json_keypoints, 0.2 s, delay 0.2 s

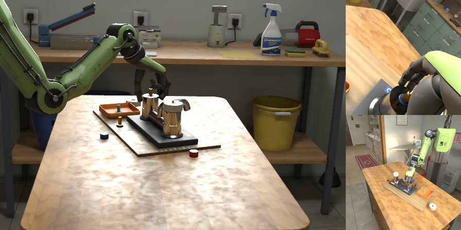R 598 -217 100, 2 -2 -100, 98 -18 2, 55, tips 15 12 124, 24 81 125, 6 82 126, -10 41 65. Base. Camera -503 -1512 547, 65 70 -28, 74 -67 4
{"arm": {"points": [596.0, -214.6, 220.4, 560.9, -210.3, 99.6, 635.0, -223.6, 101.2], "thumb": [14.6, 11.5, 124.2], "index": [24.2, 81.5, 125.3], "middle": [5.9, 82.1, 125.7], "ring": [-9.8, 40.6, 65.5]}, "base": [0.0, 0.0, 0.000]}

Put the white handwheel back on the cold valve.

{"arm": {"points": [601.0, -205.4, 265.3, 564.0, -201.7, 144.5, 642.4, -214.1, 146.2], "thumb": [14.6, 9.5, 124.2], "index": [23.2, 84.4, 125.3], "middle": [5.9, 84.1, 125.7], "ring": [-9.8, 40.6, 65.3]}, "base": [0.0, 0.0, -0.001]}
